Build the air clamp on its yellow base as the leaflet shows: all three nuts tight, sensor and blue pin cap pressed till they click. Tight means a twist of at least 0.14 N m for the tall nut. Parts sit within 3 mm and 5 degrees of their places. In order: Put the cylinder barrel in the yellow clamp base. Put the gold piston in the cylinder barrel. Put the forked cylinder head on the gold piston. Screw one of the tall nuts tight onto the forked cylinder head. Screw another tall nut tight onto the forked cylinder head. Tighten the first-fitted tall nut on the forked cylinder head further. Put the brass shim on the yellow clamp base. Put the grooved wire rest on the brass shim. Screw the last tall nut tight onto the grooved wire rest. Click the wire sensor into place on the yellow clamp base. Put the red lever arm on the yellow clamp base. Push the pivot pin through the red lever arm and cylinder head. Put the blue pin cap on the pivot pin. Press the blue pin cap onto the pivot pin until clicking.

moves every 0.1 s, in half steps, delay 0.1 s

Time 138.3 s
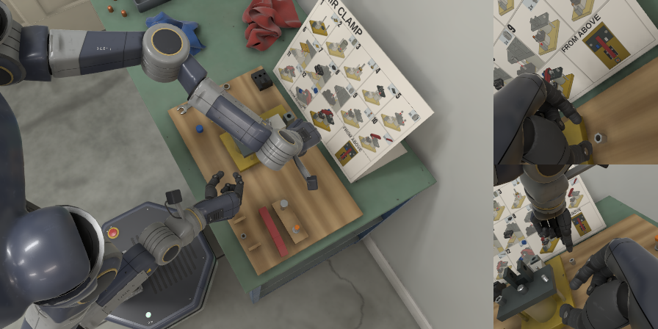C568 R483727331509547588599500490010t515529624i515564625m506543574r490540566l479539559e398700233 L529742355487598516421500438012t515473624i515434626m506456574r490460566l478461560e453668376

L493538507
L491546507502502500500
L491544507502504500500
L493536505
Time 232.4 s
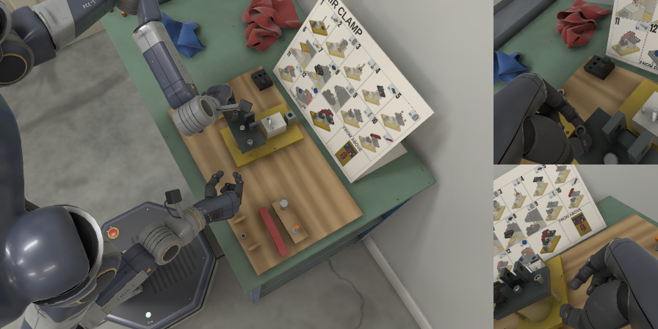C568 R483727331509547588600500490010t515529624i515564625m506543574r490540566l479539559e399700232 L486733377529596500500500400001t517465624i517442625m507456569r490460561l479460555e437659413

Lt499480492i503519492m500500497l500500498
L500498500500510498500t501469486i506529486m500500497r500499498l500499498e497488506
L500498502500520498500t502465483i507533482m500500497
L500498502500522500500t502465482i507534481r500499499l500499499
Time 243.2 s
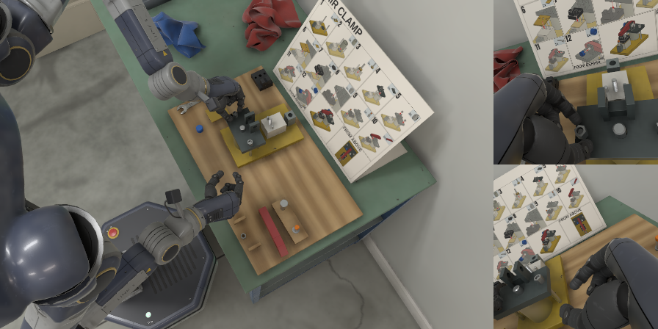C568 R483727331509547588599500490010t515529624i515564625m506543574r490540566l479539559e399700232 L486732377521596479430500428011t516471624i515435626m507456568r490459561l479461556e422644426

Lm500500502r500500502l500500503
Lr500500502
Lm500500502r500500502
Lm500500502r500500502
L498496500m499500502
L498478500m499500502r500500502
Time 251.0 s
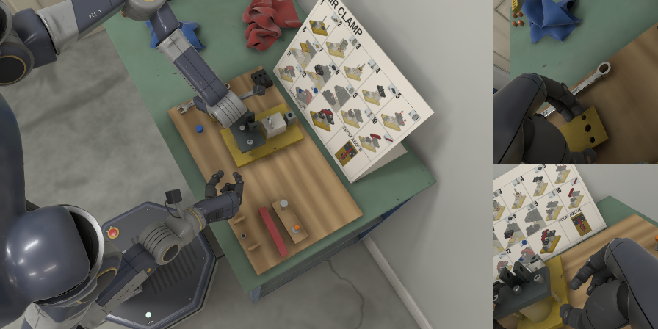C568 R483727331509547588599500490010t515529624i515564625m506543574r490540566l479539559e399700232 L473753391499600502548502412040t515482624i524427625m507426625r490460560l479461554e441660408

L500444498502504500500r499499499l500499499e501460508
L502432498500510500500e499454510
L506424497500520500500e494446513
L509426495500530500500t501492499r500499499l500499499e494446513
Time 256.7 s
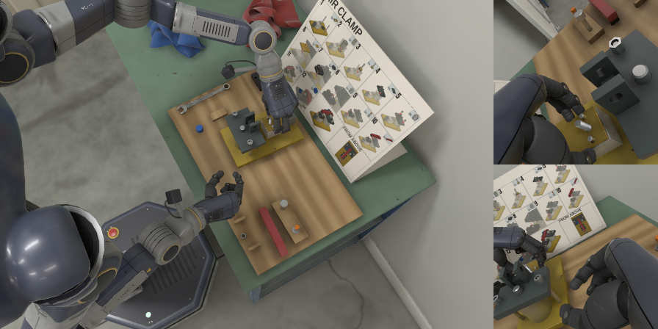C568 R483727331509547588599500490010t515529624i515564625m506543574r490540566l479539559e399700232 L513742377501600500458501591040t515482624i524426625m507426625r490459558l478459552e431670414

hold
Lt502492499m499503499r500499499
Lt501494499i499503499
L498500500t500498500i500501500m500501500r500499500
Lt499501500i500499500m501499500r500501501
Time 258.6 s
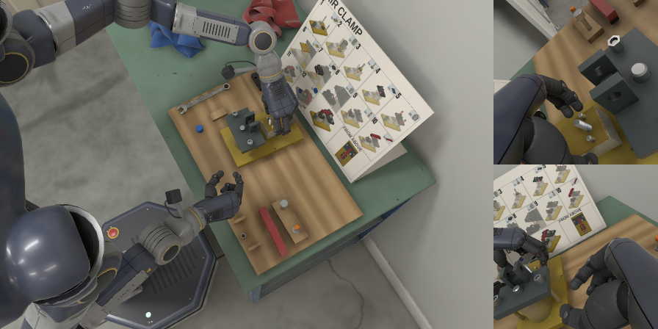C568 R483727331509547588599500490010t515529624i515564625m506543574r490540566l479539559e399700232 L513743377502600500458501591053t516487624i524420625m507419626r490460566l479461559e431671414

L498470500e497480510
L495462505500494500500e494474517
L494462515500486500500
L492470529500470500500
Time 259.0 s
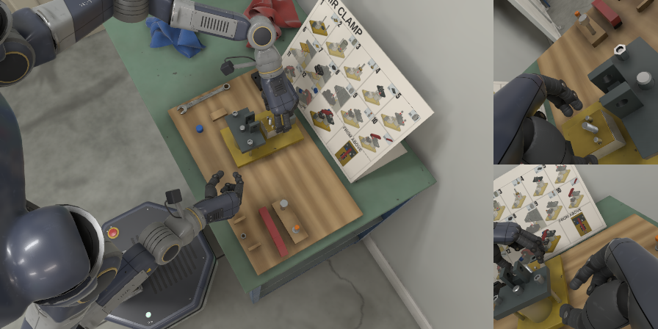C568 R483727331509547588600500490010t515529624i515564625m506543574r490540566l479539559e399700232 L513737377502600500456501590056t515489624i524418625m507418625r490460566l478461560e431667416

L491480541500456500500
L490490547498446500500e455476536
L490494549498442500500
L488498549500442500500
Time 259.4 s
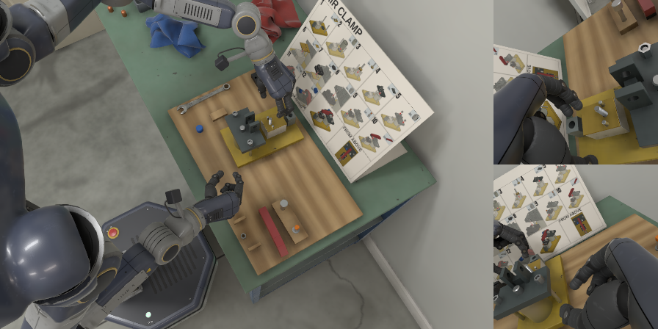C568 R483727332509547588600500490010t515529624i515564625m506543574r490540566l479539559e399700232 L512733386502600500431501572056t515489624i524418625m507418625r490460566l478461560e422662424

L490500547500442502500
L490502547500442502500e492440513
L490504547500440500500
L490504545500442500500e508444501
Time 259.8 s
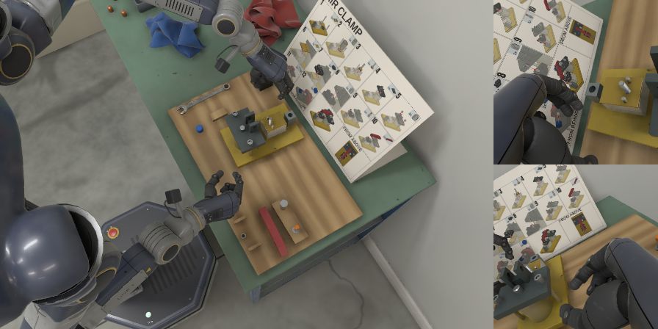C568 R483727332509547588600500490010t515529624i515564625m506543574r490540566l479539559e399700232 L509733397501600500406501535056t515489624i524418625m507418625r490460566l478461560e417652429

L490506543500444500500e502476500
L492510545500442500500e500496502
Re502500500 L492512547500440500500e500510500
Re500500500 L490518545500444500500e500522500
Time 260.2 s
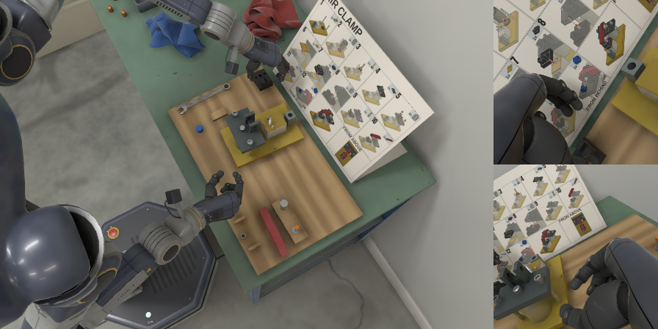C568 R483727332509547588599500490010t515529624i515564625m506543574r490540566l479539559e399700232 L508735407501600500400501492056t515489624i524418625m507418625r490460566l478461560e417645429

L491520541500452500500
L494520531500466500500
L495520522500478500500
L497514510
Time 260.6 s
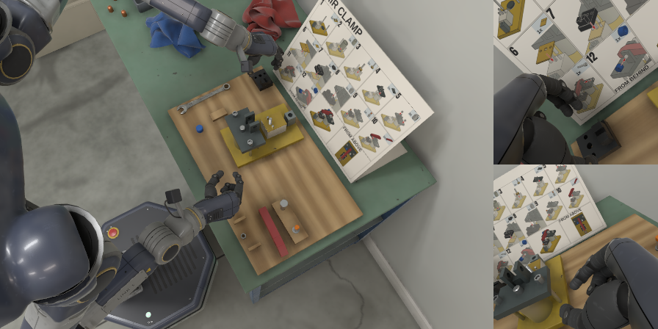C568 R483727332509547588599500490010t515529624i515564625m506543574r490540566l479539559e398700232 L506739416501600500409500458056t515489624i524418625m507418625r490460566l478461560e416650429

hold
hold
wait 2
L498498498
L499498496
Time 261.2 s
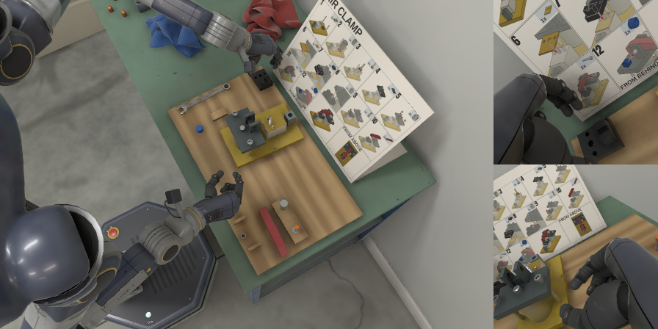C568 R483727332509547588599500490010t515529624i515564625m506543574r490540566l479539559e398700232 L506741418500600500411500454056t515489624i524418625m507418625r490460566l478461560e417652429

hold
L498498498
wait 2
L498518500
L498540500500498500500
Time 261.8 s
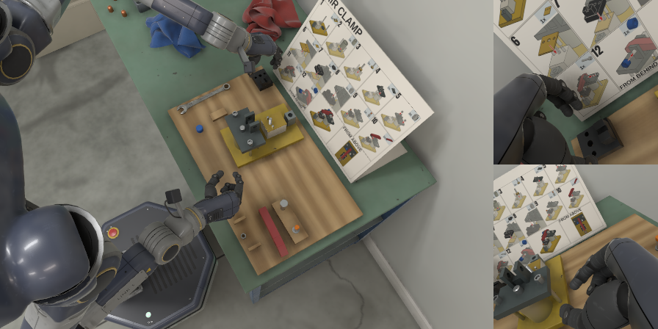C568 R483727332509547588599500490010t515529624i515564625m506543574r490540566l479539559e398700232 L506741418500600500411500454056t515489624i524418625m507418625r490460566l478461560e417652429

L498550498e511530489
L498546500
L498536500
L498526500
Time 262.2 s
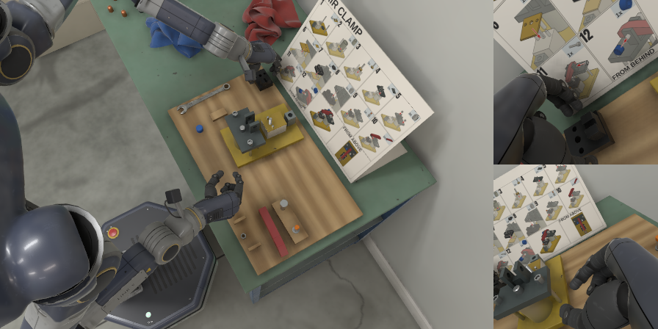C568 R483727332509547588599500490010t515529624i515564625m506543574r490540566l479539559e398700232 L506751418500600500412500453056t515489624i524418625m507417625r490460566l478461560e418658427

L498514498
hold
hold
hold
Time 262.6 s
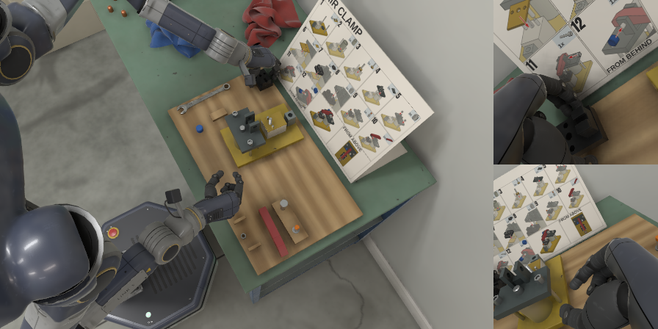C568 R483727332509547588599500490010t515529624i515564625m506543574r490540566l479539559e398700232 L506755418500600500412500453056t515489624i524418625m507417625r490460566l478461560e419661426

Lt500495500i500505500m500505500
hold
Lt500495500i500505500m500505500
Lt500496500i500505500m500505500
Lt500496500i500505500m500505500
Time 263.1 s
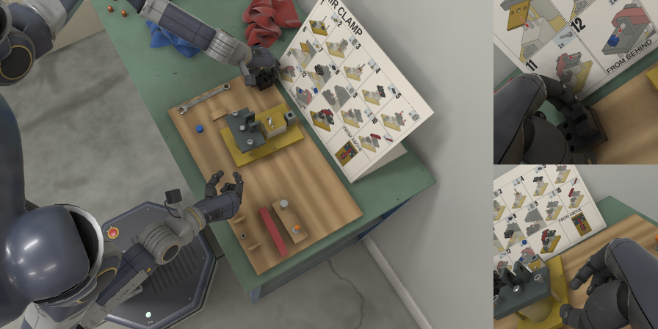C568 R483727332509547588599500490010t515529624i515564625m506543574r490540566l479539559e398700232 L506755418500600500412500453047t515484624i524423625m507423626r490460566l478461560e419661426

Lt500496500i500505500m500506500
Lt500496500i500499500m500501500
Lt500496499i499502500m499503499
Lt501487498i499506499m499506498r500500498l501500498
Lt502480496i499511498m499511497r500500497
Lt502479495i499511497m500511496l501500497
Lt502478495i499512498m500512497r500500497
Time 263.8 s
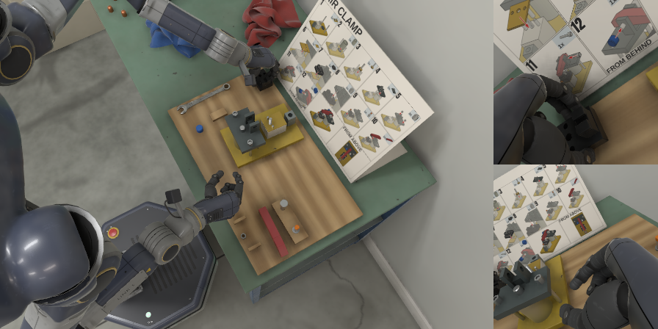C568 R483727332509547588599500490010t515529624i515564625m506543574r490540566l479539559e398700232 L506755418500600500412500453039t515480624i524426625m506426625r490460564l479460558e419661426

Lr500500497l500500498
Lr500500497l500500498
Lr500500497l500500498
L498490498
L499474494500496500500t501478495r500499497l500499498
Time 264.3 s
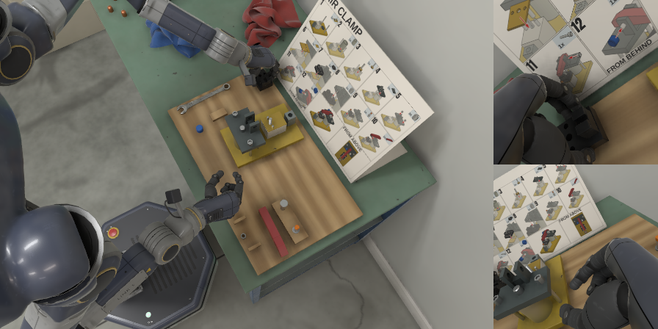C568 R483727332509547588599500490010t515529624i515564625m506543574r490540566l479539559e398700232 L506755418500600500412500453039t515480624i524427626m506427626r490460560l479460555e419661426

L504458484500486500500
L506452469500472500500e521480493
L508448455500460500500r499499498l500499498e537484483
L508452451500450500500e548492472
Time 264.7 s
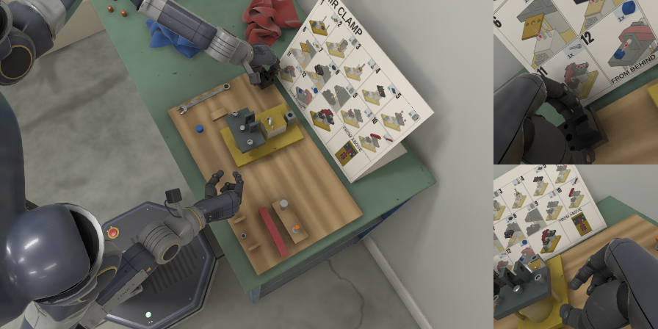C568 R483727332509547588599500490010t515529624i515564625m506543574r490540566l479539559e398700232 L507748414500600499417500444039t515480624i524427626m506427626r490459558l479459553e420658426

L509458449500446500500e555498463
L507462448500446500500r500498499e556504457
L507464448500444500500e559506449
L507468448500442500500e562504442
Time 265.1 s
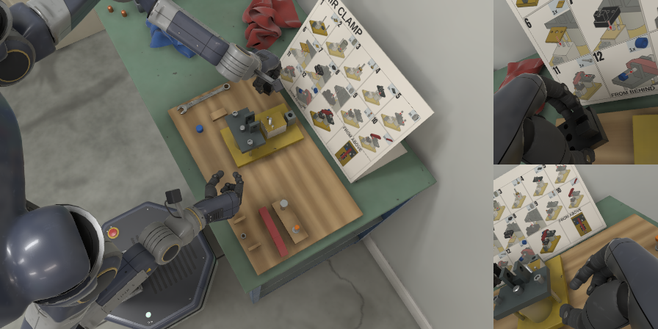C568 R483727331509547588599500490010t515529624i515564625m506543574r490540566l479539559e398700232 L509739403501600499446500416039t515480624i524427626m506427626r490459556l478459551e431658419

L509470449500444500500e559506437
L509470449500444500500e555506433
L507474448500444500500e554504428
L507476448500444500500e551508422
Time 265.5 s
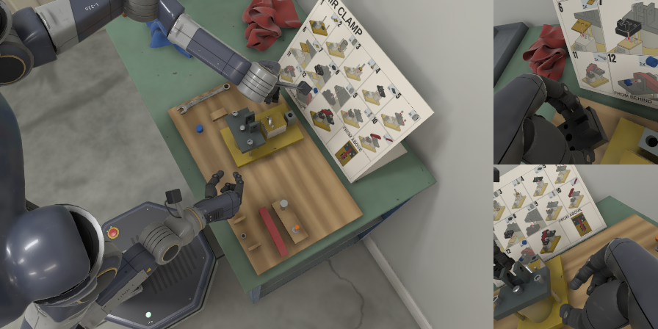C568 R483727331509547588599500490010t515529624i515564625m506543574r490540566l479539559e398700232 L511733392501600499487500401039t515480624i524427626m506427626r490457556l478459551e443659405

L509480449500444500500e543508417
L506486450500448500500e537502418
L505494458500458500500
L504502470500474500500
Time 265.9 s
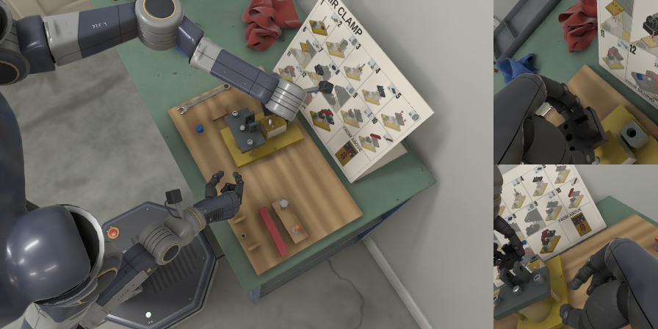C568 R483727331509547588599500490010t515529624i515564625m506543574r490540566l479539559e398700232 L513729381501600500529500404039t514480624i524427626m506427626r490457556l478459551e452660388

L500506484500486500500
L497502496
hold
hold
